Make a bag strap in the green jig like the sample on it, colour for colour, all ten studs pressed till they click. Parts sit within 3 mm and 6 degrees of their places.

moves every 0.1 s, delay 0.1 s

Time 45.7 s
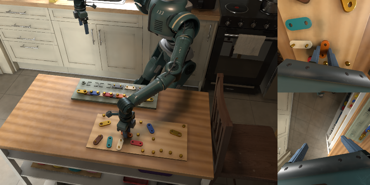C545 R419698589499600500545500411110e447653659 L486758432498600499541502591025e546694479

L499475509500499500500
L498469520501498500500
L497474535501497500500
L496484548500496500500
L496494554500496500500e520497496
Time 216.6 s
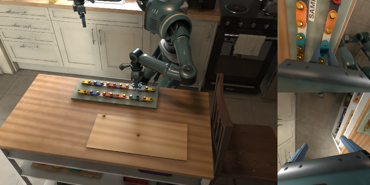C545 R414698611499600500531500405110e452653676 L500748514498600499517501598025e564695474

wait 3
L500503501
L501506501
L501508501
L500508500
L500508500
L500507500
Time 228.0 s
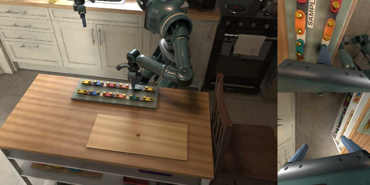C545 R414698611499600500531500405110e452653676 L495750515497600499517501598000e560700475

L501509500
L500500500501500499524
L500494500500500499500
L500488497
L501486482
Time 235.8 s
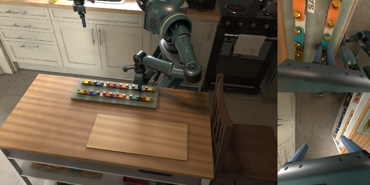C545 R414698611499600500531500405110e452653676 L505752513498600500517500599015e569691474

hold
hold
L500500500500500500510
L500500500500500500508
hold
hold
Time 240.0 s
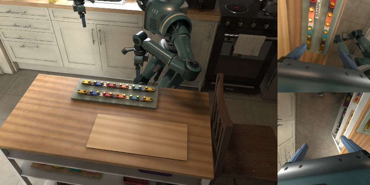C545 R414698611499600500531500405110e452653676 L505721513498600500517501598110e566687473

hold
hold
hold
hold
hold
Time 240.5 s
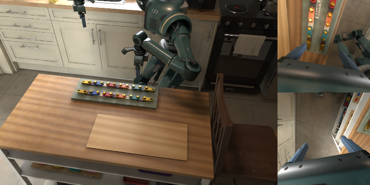C545 R414698611499600500531500405110e452653676 L505721513498600500517501598110e566687473

hold
hold
hold
hold
hold
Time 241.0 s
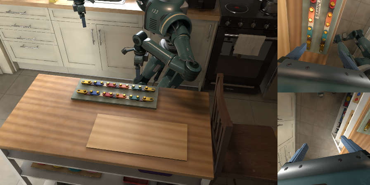C545 R414698611499600500531500405110e452653676 L505721513498600500517501598110e566687473

done
